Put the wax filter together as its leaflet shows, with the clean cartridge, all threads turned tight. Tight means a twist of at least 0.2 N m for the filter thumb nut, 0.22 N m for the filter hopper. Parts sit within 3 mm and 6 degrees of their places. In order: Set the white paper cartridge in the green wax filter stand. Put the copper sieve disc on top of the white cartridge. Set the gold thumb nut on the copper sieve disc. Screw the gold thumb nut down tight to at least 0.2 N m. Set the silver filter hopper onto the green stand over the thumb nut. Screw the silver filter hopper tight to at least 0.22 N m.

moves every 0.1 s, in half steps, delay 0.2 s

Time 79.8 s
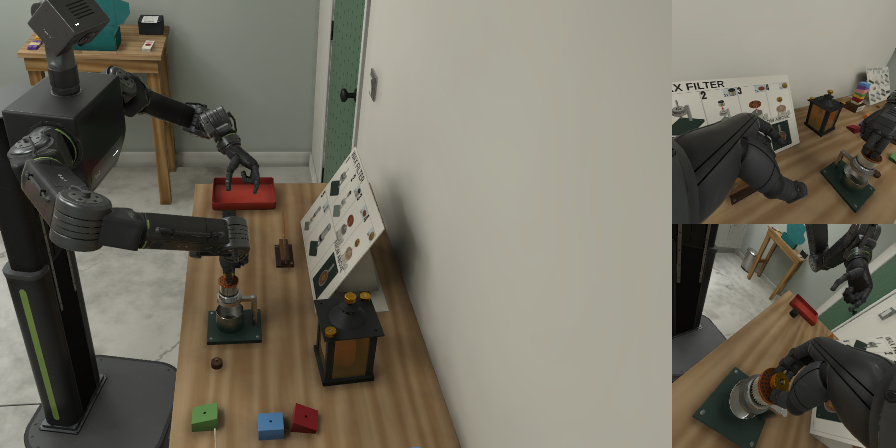C534 R454731535499600498499502600016t511526603i520556605m505555604r492533551l483533546e394662483 L454709598494571430400500508037t512495605i513427606m506463562r492467555l482468550e409711696

R496500501503624497500e455494479
R495500504503620497500e472518486
R497500503501624497500
R498500501501632496500i498488496r499501499l500501499
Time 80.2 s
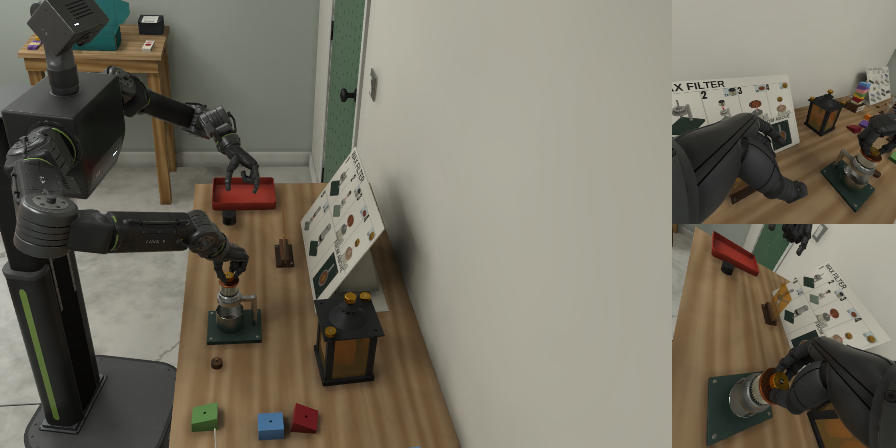C534 R453731535498600498567503575016t512527603i521556605m505555604r492534548l482534544e383661477 L454709598494571430400500508037t512495605i513427606m506463562r492467555l482468550e409711696

R500500500500642494500
R501500502498646494500e577508539
R501498502498648494500e604482564
R499500504499648496500t505517493r500501499e623426595
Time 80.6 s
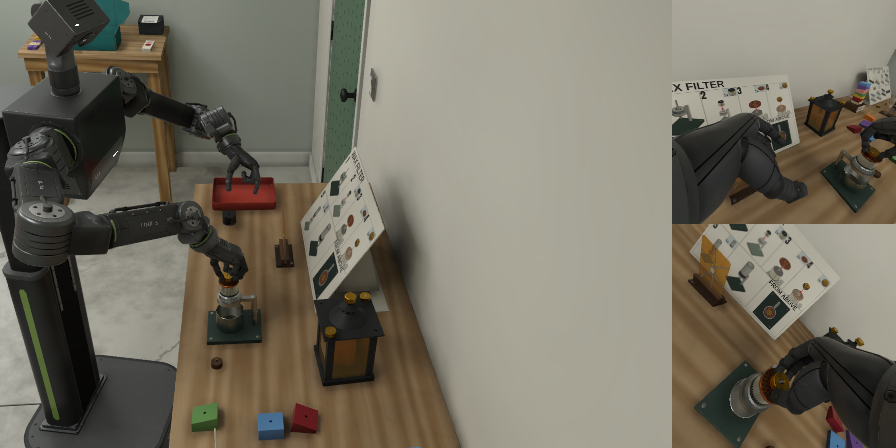C534 R453731535497600500599503514016t511527603i521556605m505555604r491535547l482535543e383665477 L454709598494571430400500508037t512495605i513427606m506463562r492467555l482468550e409711695

R501500502497648499500e631378635
R500498500494648500500e620362660
R499496498492640501500e595382660
R499496498491626499500e571422639
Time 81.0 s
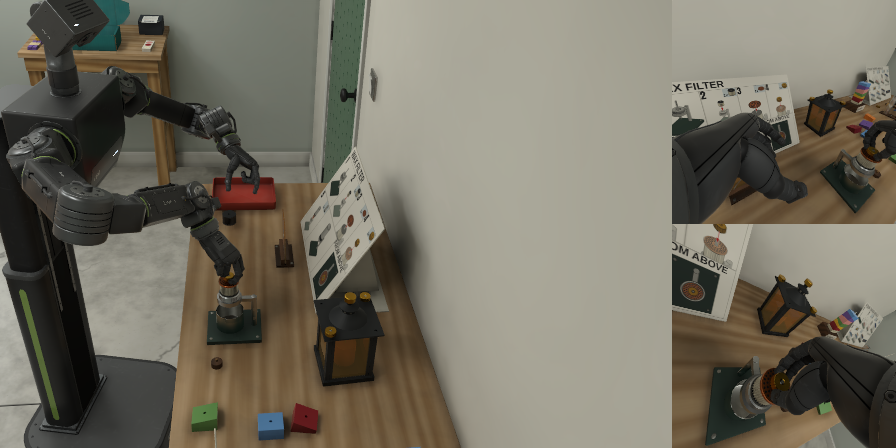C534 R453731536499600504579503439016t511527603i521555605m505555604r491536547l482535542e400657488 L454709598494571430400500508037t512495605i513427606m506463562r492467555l482468550e409711695

R499496498494608500500e549450612
R499496498496592499500t507518494e536466593
R499498498498578501500e526472582
R499498498498566501500e521482567
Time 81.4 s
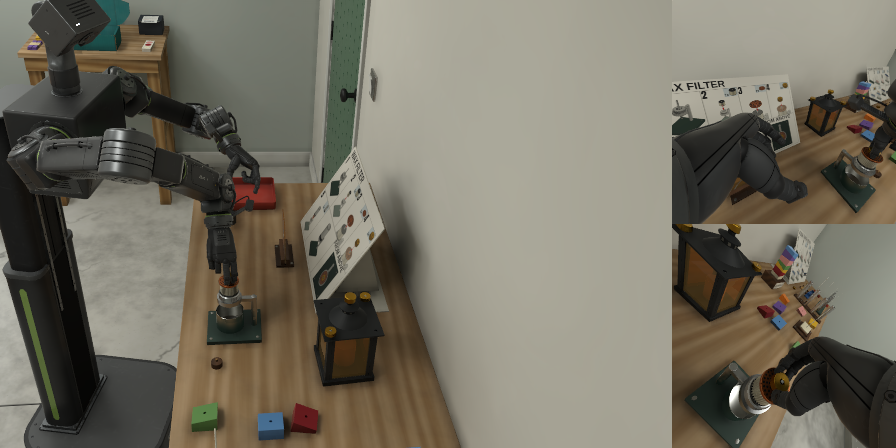C534 R453731536500600502526502404016t510526603i521555605m505555604r491536547l482535542e413641510 L454709599494571430400500508037t512495605i513427606m506463562r492467555l482468550e409711695

R499496498498550501500t508517494i498491497m500494498
Rt509520493i497490497m500493498
R497498499t510520493
Rt511520493
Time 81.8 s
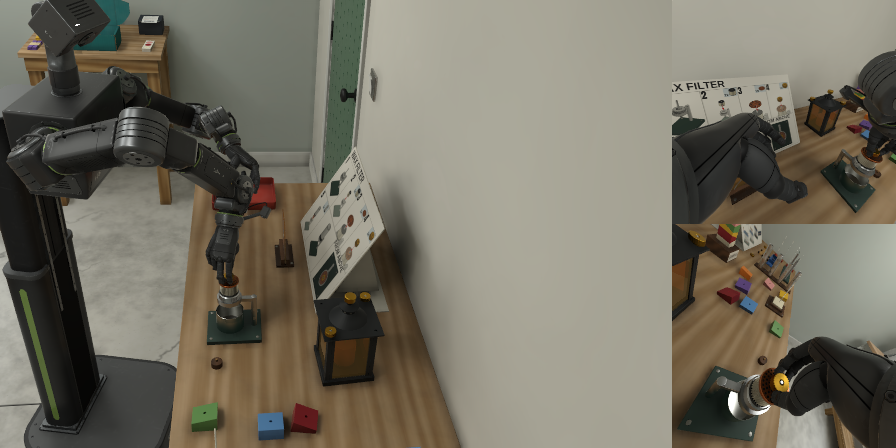C534 R454731536500600501481501402016t509526603i521554604m505555604r491536547l482535542e416637521 L454709598494571430400500508037t512495605i513427606m506463562r492467555l482468550e409711695

R497498499499502498500m500492497
hold
hold
hold
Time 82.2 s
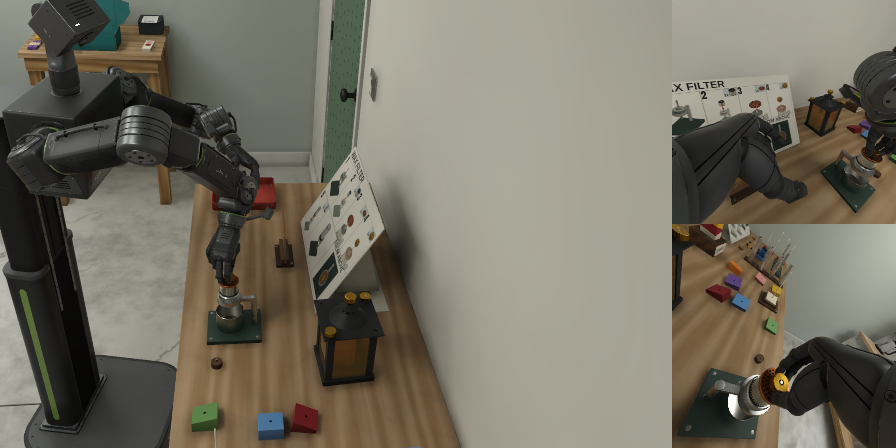C534 R453731536500600500476500403016t510526603i519554605m505555605r491536547l482535542e417637522 L454709598494571430400500508037t512495605i513427606m506463562r492467555l482468550e409711695

R499498498500496500500t508514496i499493498m499494498
R499498498500488500500t502504499i500498499m500498499
R499498498500472500500t500499500i500501500m500501500
R497498499500450500500t500499500i500502500m500502500
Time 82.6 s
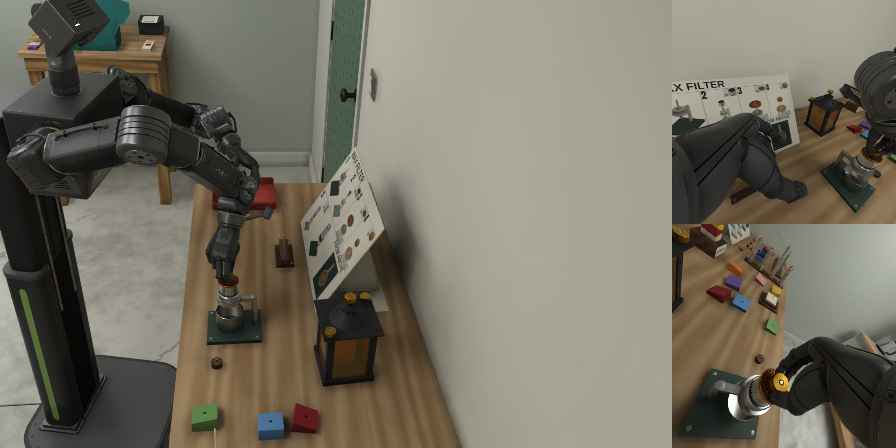C534 R454731536500600500477500403017t510525604i520555605m505555605r491536547l482535542e417637522 L454709598494571430400500508037t512495605i513427606m506463562r492467555l482468550e409711695

R497500499500422500500t501499500i500502500m500502500
R497500499500398500500t501498500i500503500m500503500e474490454
R496500499501384502500t501497500m500503500e463498430
R494498502500376500500e454510408
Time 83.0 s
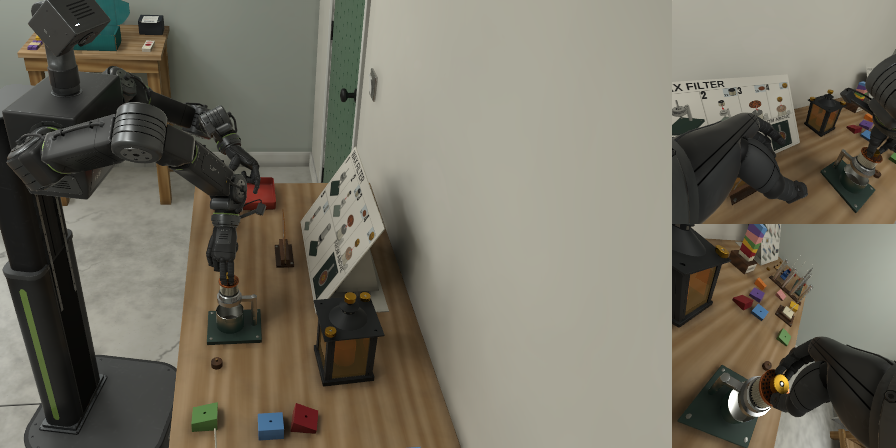C534 R454731536500600500506500400022t509523604i520557605m506557605r491536547l482535542e415635521 L454709598494571430400500508037t512495605i513427606m506463562r492467555l482468550e409711695

R494498502502372499500e443526388
R494500502502372499500e429554366
R494500502502372499500t501499500r500500502l500499503e411584351
R496500499502376499500t502499500i500501500r500499503e398602355
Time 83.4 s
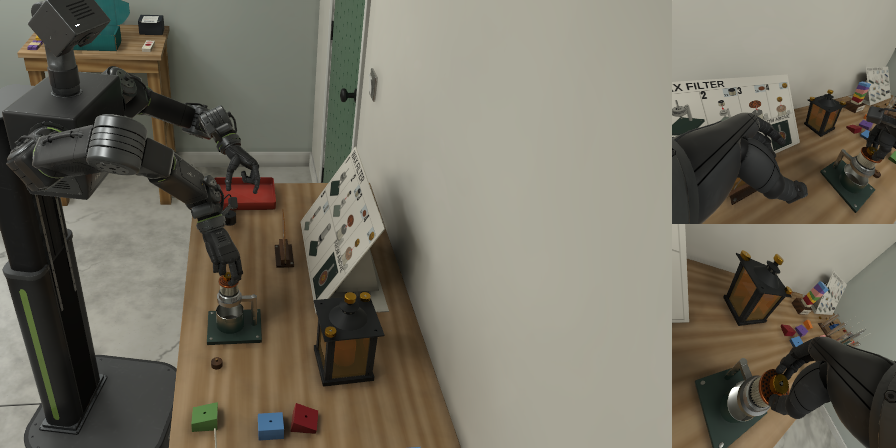C534 R453731536499600500567501426026t510520604i520559605m505560605r491536547l482535542e408636508 L454709598494571430400500508037t512495605i513427606m506463562r492467555l482468550e409711695

R496498495501392497500r500498506l501498505e404600385
R498498494501414496500e419578418
R498498494501446496500r500499504
R499498498501472497500l500500501
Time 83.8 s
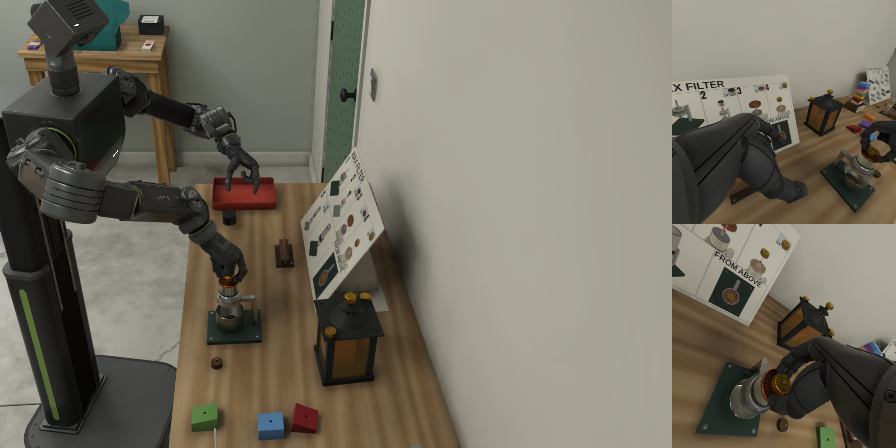C534 R453731536498600500598502483028t512519604i520560605m505560605r492534551l482533547e394649486 L454709598494571430400500508037t512495605i513427606m506463562r492467555l482468550e409711696

Rt501499501r500500502l500500501
Rl500500501
Rl500500502
Rr500500501
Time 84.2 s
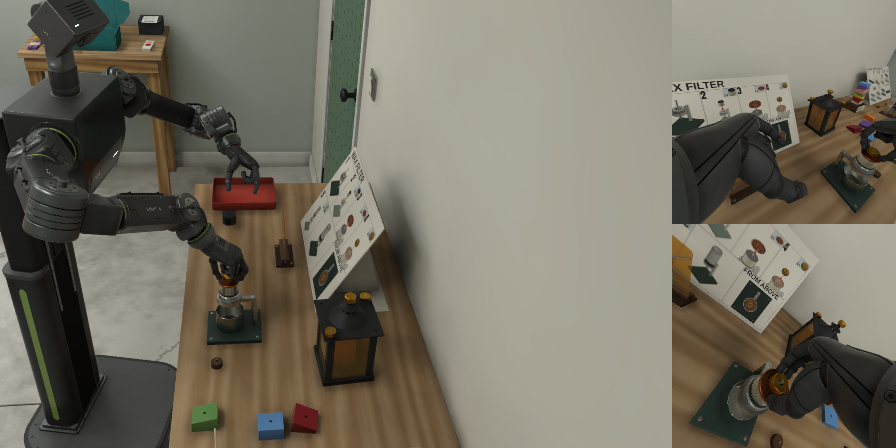C534 R453731535500600500600500500028t512519604i520560605m505560605r492534554l482533549e388655481 L454709598494571430400500508037t512495605i513427606m506463562r492467555l482468550e409711695

Rt500506500i500496501m500495501
R496498501500502500500t500512500i500490501m500490501e502510499
R496498501500504500500i500489500m500489500e501516497
R496498501500508500500t501508498i500497499m500497498r500500499l501500499e501518496
R496500501500514500500t502520492i498492496m499492495r500500498l501500498e506520500
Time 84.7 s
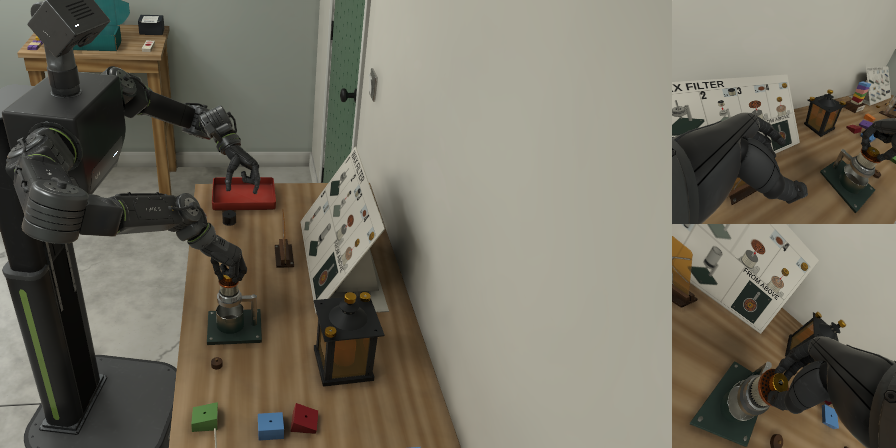C534 R453731535500600500600500500019t512524605i520555606m506555606r492534555l482533550e387655480 L454709598494571430400500508037t512495605i513427606m506463562r492467555l482468550e409711695

R496500501500524500500t504532484i497486493m499486491r500500497e511522502
R499498503500536500500t505532484i498484493m499485492l501500498
R499498503500546500500t506532484i498481493m499483492r500500498l500500498
R499496503499554498500r500500498
